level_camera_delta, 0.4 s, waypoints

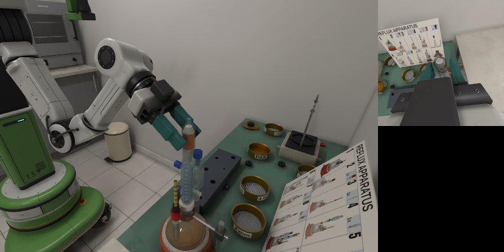R -1 201 334, 67 57 -47, -57 0 -82, 42. Base. Camera 553, 1 47 88, 100 -2 0

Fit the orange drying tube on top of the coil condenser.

R453480534501501500499 B500500500
